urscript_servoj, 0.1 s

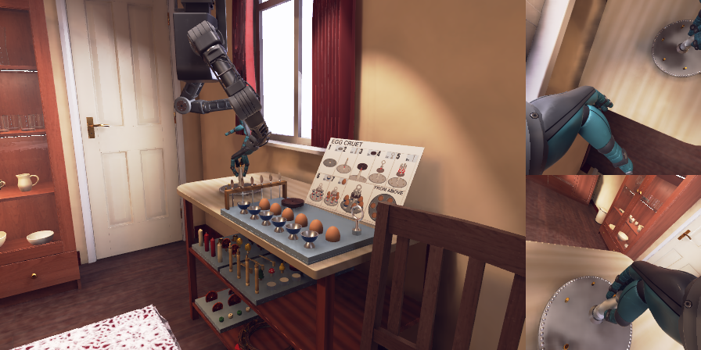R joints 31 32 -91 100 72 -71 -97, 164 -64 83, -1 0 -100, -96 30 1, 17, tips 14 25 124, 24 58 125, 6 56 125, -10 43 56. L joints -39 19 -7 138 9 -104 12, 143 242 203, -69 11 -71, -71 5 70, 96, tips 15 12 123, 21 -106 124, 4 -106 125, -13 -107 122. Torso joints 633. Base. Camera 163 -1738 436, 7 98 -21, 100 -7 -1
servoj([0.5455, 0.5611, -1.5859, 1.7476, 1.2624, -1.2473, -1.6936]) # right
rq_move(210) # right
set_thumb([0.014, 0.025, 0.124]) # right
set_index([0.024, 0.058, 0.125]) # right
set_middle([0.006, 0.056, 0.125]) # right
set_ring([-0.010, 0.043, 0.056]) # right
servoj([-0.6805, 0.3248, -0.1235, 2.4091, 0.1610, -1.8188, 0.2128]) # left
rq_move(0) # left
set_thumb([0.015, 0.012, 0.123]) # left
set_index([0.021, -0.106, 0.124]) # left
set_middle([0.004, -0.106, 0.125]) # left
set_ring([-0.013, -0.107, 0.122]) # left
set_torso([0.633])
set_base([0.000, 0.000, 0.0000])

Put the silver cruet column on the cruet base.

servoj([0.4332, 0.6930, -1.5006, 1.8374, 1.1987, -0.9922, -1.3858]) # right
rq_move(250) # right
set_thumb([0.016, 0.040, 0.121]) # right
set_index([0.023, 0.055, 0.124]) # right
set_middle([0.006, 0.046, 0.119]) # right
set_ring([-0.010, 0.042, 0.056]) # right
servoj([-0.6817, 0.3246, -0.1260, 2.4052, 0.1589, -1.8143, 0.2130]) # left
set_torso([0.635])
set_base([0.000, 0.000, -0.0003])
